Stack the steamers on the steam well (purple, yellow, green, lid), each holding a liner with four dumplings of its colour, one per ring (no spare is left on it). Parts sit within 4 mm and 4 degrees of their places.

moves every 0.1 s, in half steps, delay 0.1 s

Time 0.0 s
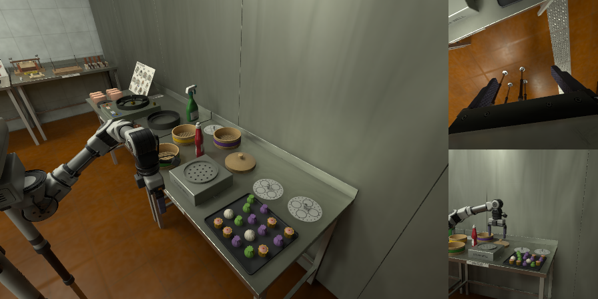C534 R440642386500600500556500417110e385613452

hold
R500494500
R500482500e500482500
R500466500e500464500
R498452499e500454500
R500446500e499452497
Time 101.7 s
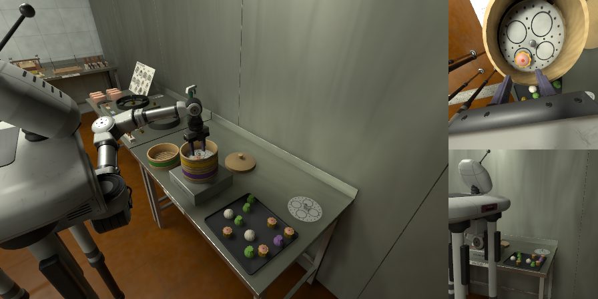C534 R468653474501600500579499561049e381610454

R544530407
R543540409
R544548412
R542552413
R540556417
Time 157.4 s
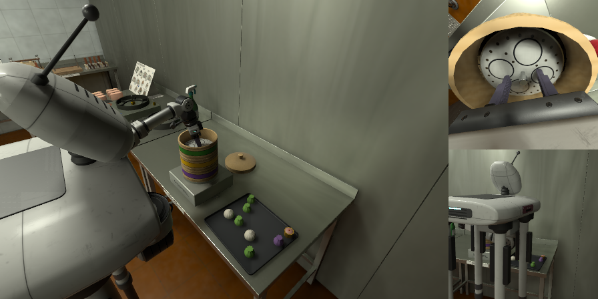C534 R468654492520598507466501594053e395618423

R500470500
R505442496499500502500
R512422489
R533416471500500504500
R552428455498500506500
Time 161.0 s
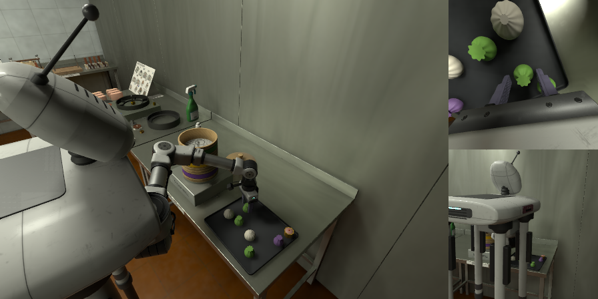C534 R526711440501600500466500594053e437632441

R500512500
hold
R500502500
hold
hold
R500500500500500500487
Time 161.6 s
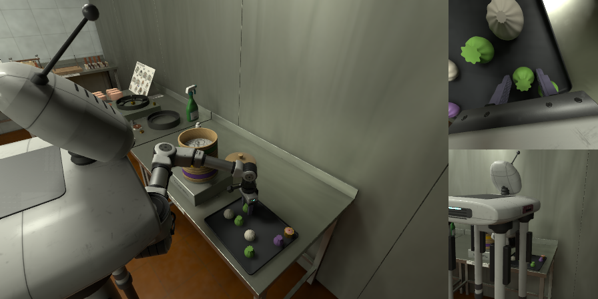C534 R526714440501600500466500594053e437634441

hold
hold
hold
hold
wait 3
R500486500
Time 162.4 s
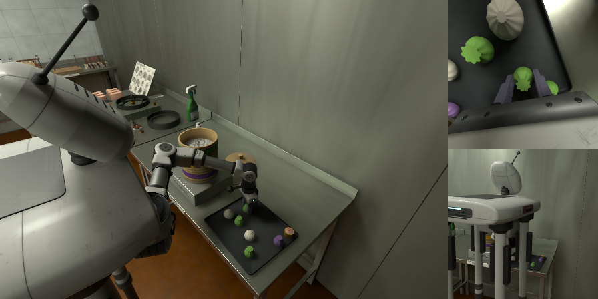C534 R526714440501600500466500594040e437634441

R499468502
R498442503
R493418507
R485402516e479456492
R476398523e471456489
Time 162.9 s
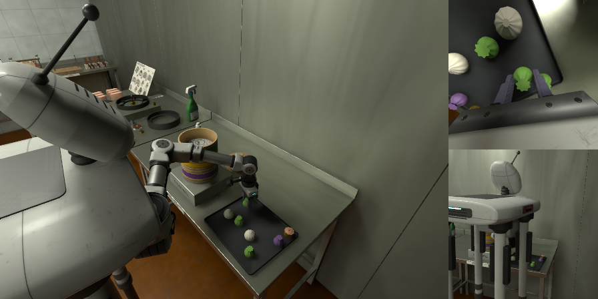C534 R525703441501600500466500594040e435628441

R469398530e468458487
R465400537e467456484
R462402542
R459406543
R455408545
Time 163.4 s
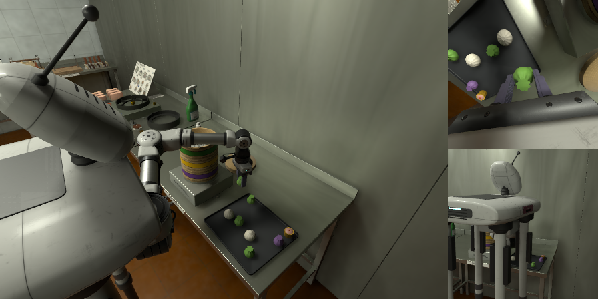C534 R518678449501600500466500594040e426616437

R454408547
R453410548
R452412550
R451414552
R447418554
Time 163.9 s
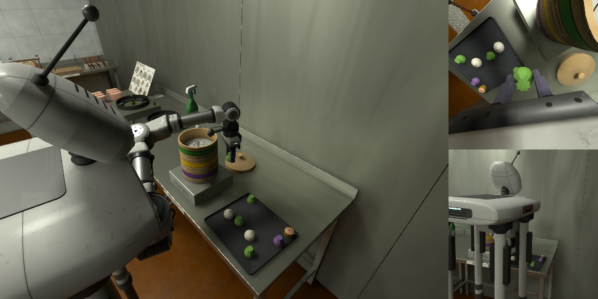C534 R505651462501600500466500594040e420607432

R442426558
R439434563
R432452570
R430476574
R437516566
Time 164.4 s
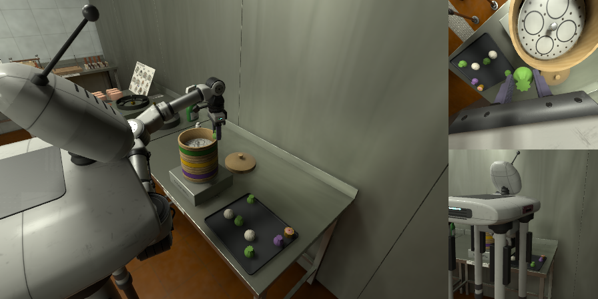C534 R489632479501600500466500594040e418601429

R449552551
R469574530
R487580513
R498568503
R499548502
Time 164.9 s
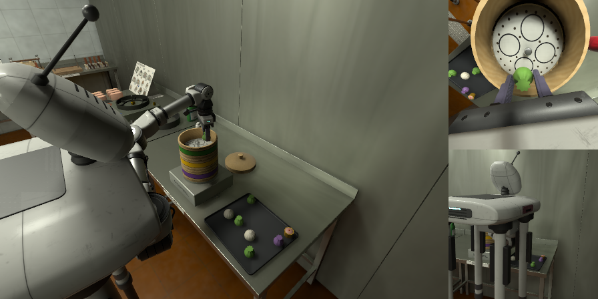C534 R478645490501600500466500594040e413609430

R500532500
R500526500
R500516500
R500510500
hold
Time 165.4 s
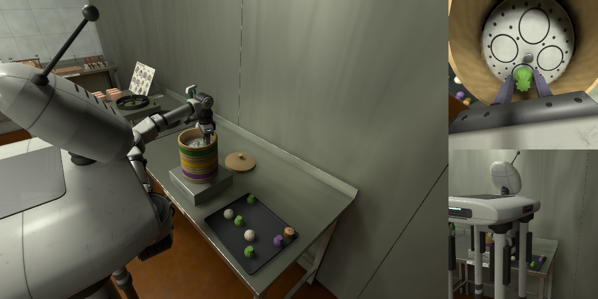C534 R478654491501600500466500594040e411613431

hold
hold
R501500498500500500513
hold
hold
hold
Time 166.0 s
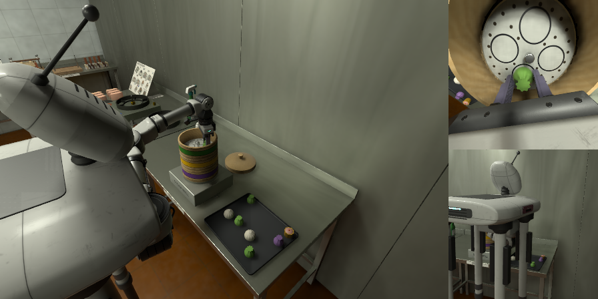C534 R478654490501600500466500594040e411613431

hold
hold
hold
hold
R499488502
R502470501
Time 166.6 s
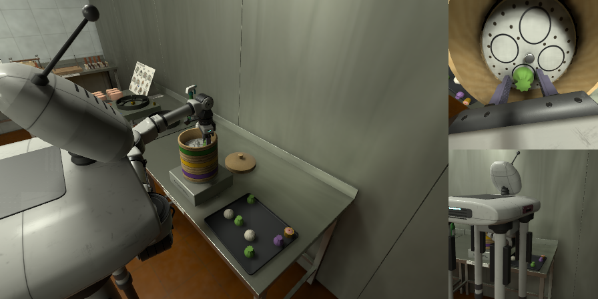C534 R478654490501600500466500594053e411613431

R504440498500498500500
R511418493500496500500
R529414480500494500500
R552428467499492502500
R575462453499490502500
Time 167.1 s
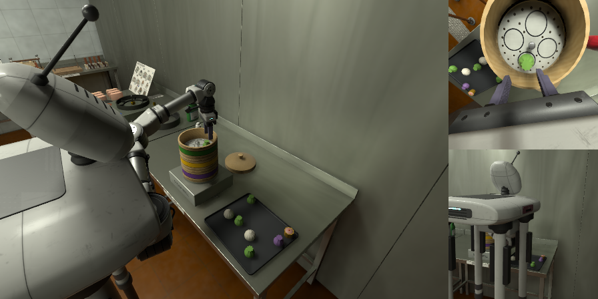C534 R482636488501600500463500593053e415605430

R586500446500490500500
R585534445500490500500
R580558449500490500500
R572574453500490500500
R567580457500490500500
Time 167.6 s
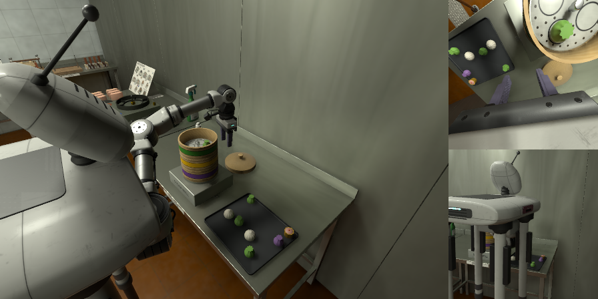C534 R502640475500600500455500589053e425603432

R563584460500490500500
R560588462501490498500
R556592464501490498500
R554594463498490499500
R552594467498490499500
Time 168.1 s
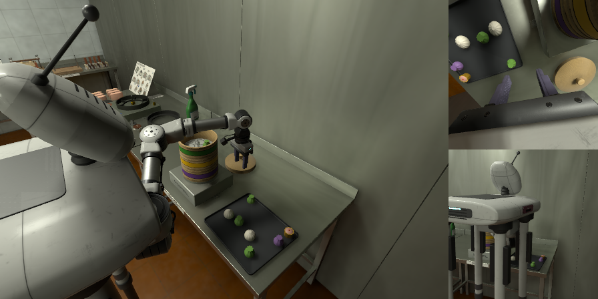C534 R519666463500600501446499584053e432611436

R548596469500492500500
R541600472500492500500
R537602476501490498500
R525596483501490498500
R516586489500492500500
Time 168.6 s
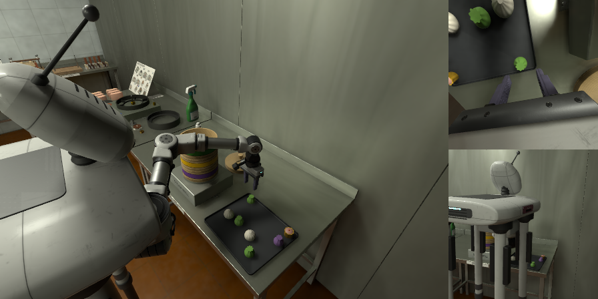C534 R531692455500600500439500579053e441622440

R508564495
R501540498500498500500
R499516502501498498500
R499504502
hold
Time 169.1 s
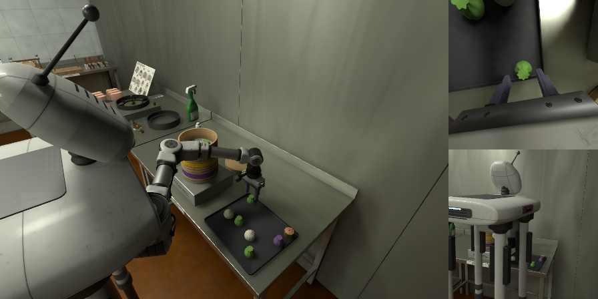C534 R532705455500600500436500577053e444630441

hold
R501510498
R501520498
R500528500
R500530500
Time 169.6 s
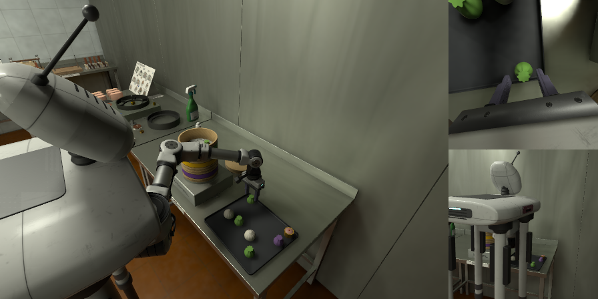C534 R532707454500600500436500577053e444631441

R500526500
R500522500
R500518500
R500512500
R500506500
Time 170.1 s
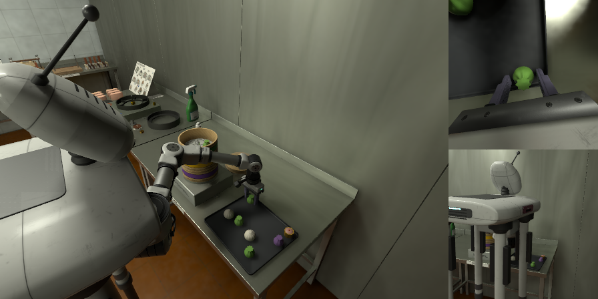C534 R532714454500600500436500577053e444634442

hold
hold
hold
R500500500500500500487
hold
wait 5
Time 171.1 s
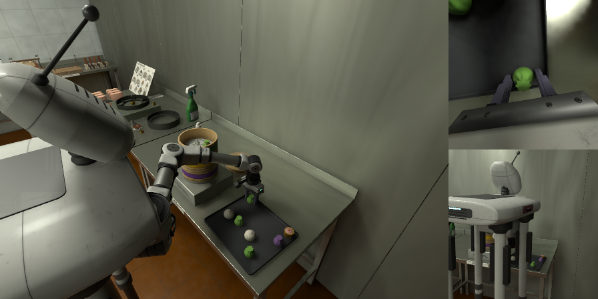C534 R532714454500600500436500577049e444634442

hold
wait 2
R500488500
R499470502
R496444502
R492424502500498500500
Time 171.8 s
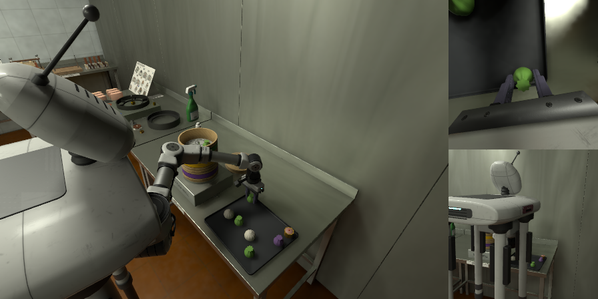C534 R532711455501600500436500577040e444633442

R484408506500496500500
R475400510499496502500
R465398514499496502500
R460402515500496500500
R456404517500496500500e459462486
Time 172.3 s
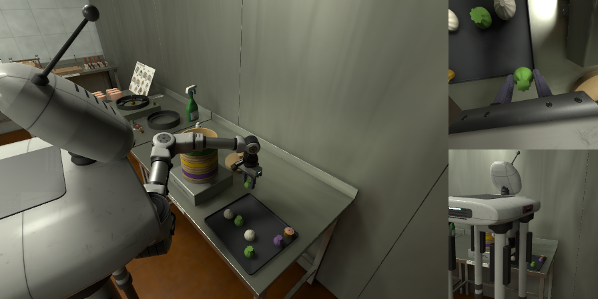C534 R527687457500600500434500575040e438620439

R452406519500496500500
R448408522499496502500
R444410521499496502500
R443410523500496500500
R440412524500496500500
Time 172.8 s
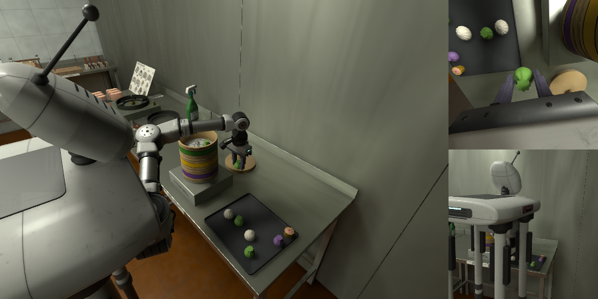C534 R514662462500600500431500573040e427609435

R437416524499496502500
R435420525499496502500
R431424527500496500500e468496487
R425430528500494500500e466504490
R418442533e465502488
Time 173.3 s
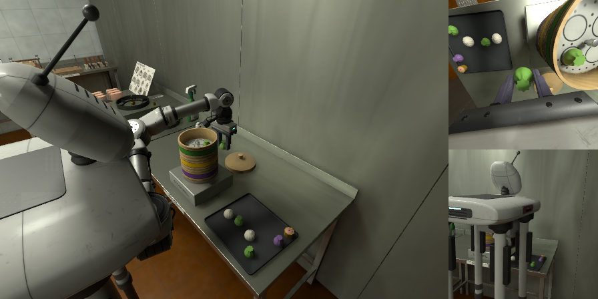C534 R497639469500600501429500570040e417602429

R411454536500496500500e462502485
R407478536500496500500e457510485
R408504534499496502500
R424542530499496502500
R447572521500496500500
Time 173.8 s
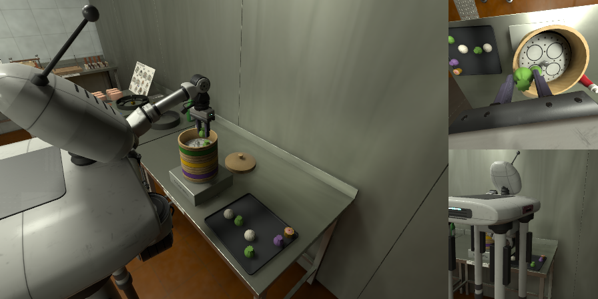C534 R476630477501600500426500567040e406604425

R472582511502496501500
R491574504
R499558502500498500500
R500542500
R500530500
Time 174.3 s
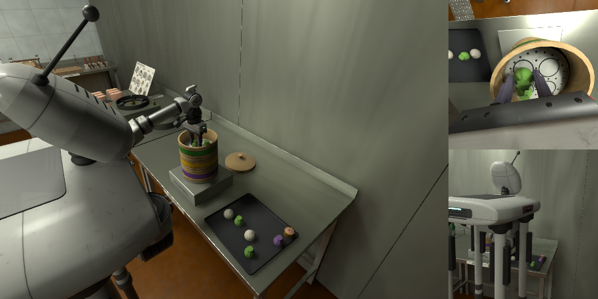C534 R466649481500600500424500565040e398614424

R501522498
R500516500
R500510500
hold
R500500500
